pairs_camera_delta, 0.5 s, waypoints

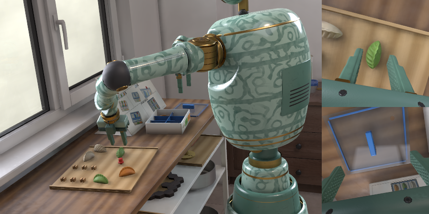R 118 -98 2276, 9 95 31, -38 32 -87, 110. L -165 137 1823, 17 78 60, 97 0 -26, 42. Base. Camera 740, -9 -95 -31

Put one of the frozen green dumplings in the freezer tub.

R: position x=+0 y=+0 z=+0 | L: position x=+2 y=+30 z=+9 rotation rx=+0.1 ry=-0.1 rz=+0.4 | base forward=+0 left=+0 turn_left=+0.0
